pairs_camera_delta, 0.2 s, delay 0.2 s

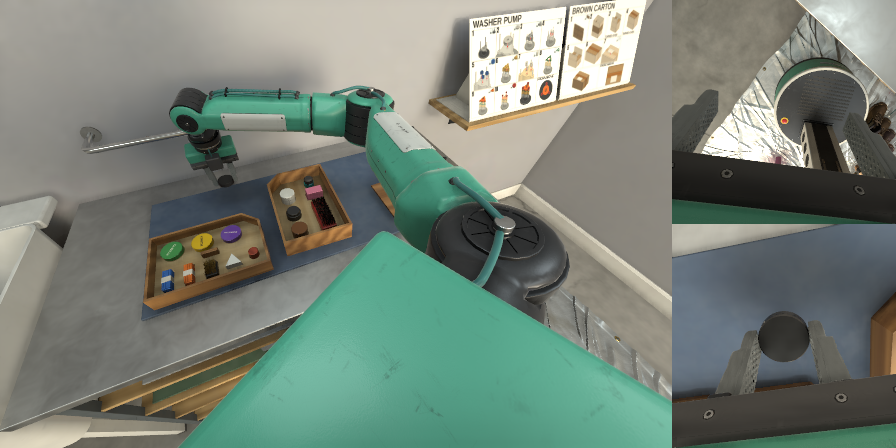R -313 -128 709, -5 53 85, 93 -30 24, 42. L -512 187 135, 1 64 77, 64 -59 49, 110. Base. Head -50 50. Camera 563, -1 -64 -77

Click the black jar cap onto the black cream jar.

R: position x=+90 y=+24 z=-24 rotation rx=-0.5 ry=+0.7 rz=+0.3 grip=-12 | L: position x=+0 y=-1 z=+0 | base forward=+0 left=+0 turn_left=+0.0
